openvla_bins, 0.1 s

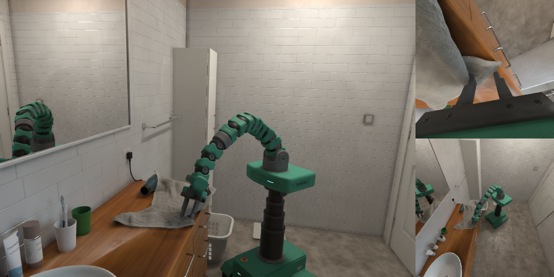R -92 343 1209, -30 90 -31, 85 10 -52, 40. Camera 799, 3 -98 -20

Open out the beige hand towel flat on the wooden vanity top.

128 128 127 130 133 128 111
